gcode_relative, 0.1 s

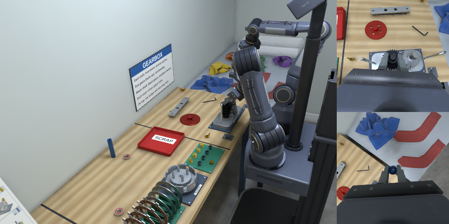R 339 -403 259, 27 -31 -91, -76 -65 0, 21. L 336 -67 128, 65 -10 -75, -16 -99 0, 25. Base. Camera -96 1165 860, 47 -71 -52, -86 -51 -9

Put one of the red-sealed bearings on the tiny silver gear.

T1 G91 G1 X0.0 Y0.0 Z0.0 A0.0 B0.0 C0.0 S0.0
T2 G91 G1 X0.6 Y0.5 Z0.5 A0.0 B0.0 C0.0 S50.7
